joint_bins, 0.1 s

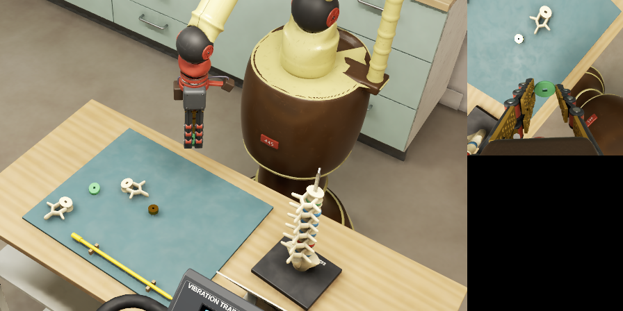R joints 7 0 31 105 -1 44 44, 498 -60 214, -1 -1 -100, -77 -64 1, 37. Torso joints 196. Base. Camera 1500 678 1417, -60 -37 -72, -57 82 5

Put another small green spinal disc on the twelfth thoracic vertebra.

120 126 124 127 128 135 127 62 128 128 128 128
